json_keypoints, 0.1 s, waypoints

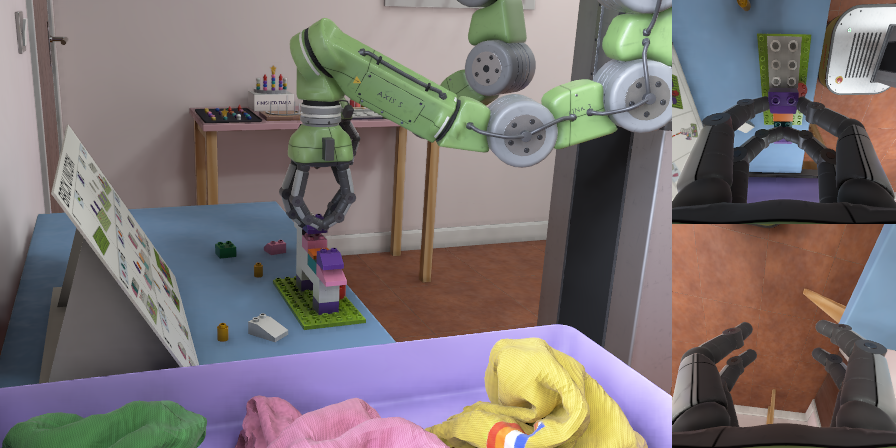R 261 -535 100, 0 0 -100, 99 17 0, 70, tips 18 -43 147, 18 44 147, -18 43 147, -18 -43 146. L 487 39 134, 0 0 -100, -100 5 0, 25, tips 19 19 146, 18 -21 146, -18 -5 141, -18 5 141. Base. Camera 849 1069 460, -34 -90 -29, -94 35 3
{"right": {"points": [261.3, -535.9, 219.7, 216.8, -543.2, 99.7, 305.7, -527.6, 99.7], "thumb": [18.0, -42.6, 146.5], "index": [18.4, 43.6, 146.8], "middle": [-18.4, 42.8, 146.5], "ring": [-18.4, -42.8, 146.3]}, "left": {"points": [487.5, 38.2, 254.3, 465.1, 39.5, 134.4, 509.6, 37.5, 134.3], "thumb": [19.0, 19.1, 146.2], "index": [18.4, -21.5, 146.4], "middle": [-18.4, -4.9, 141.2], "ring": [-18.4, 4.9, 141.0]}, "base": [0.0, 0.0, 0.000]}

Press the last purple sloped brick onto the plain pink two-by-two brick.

{"right": {"points": [261.5, -535.9, 219.6, 217.0, -543.1, 99.7, 305.8, -527.6, 99.6], "thumb": [18.0, -42.8, 146.5], "index": [18.4, 43.3, 146.8], "ring": [-18.4, -42.6, 146.3]}, "left": {"points": [486.8, 37.3, 249.7, 472.6, 38.1, 129.6, 502.5, 36.8, 129.8], "thumb": [18.8, -12.4, 130.2], "index": [18.4, 21.6, 121.4], "middle": [-18.4, 20.0, 124.7], "ring": [-18.4, -19.8, 125.5]}, "base": [0.8, 0.7, 0.000]}
